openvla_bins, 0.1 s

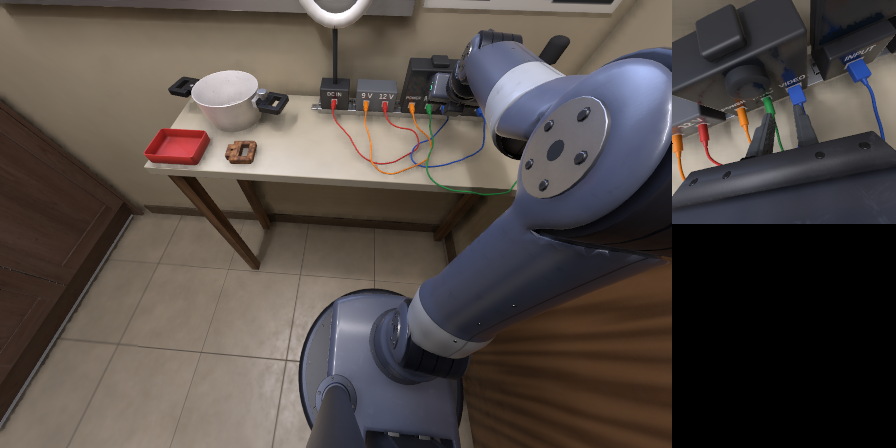R 269 -297 589, 12 -17 98, 98 16 -9, 27. Base. Camera 1228, 0 -51 -86

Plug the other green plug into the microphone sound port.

139 134 122 130 135 139 63 128 128 128
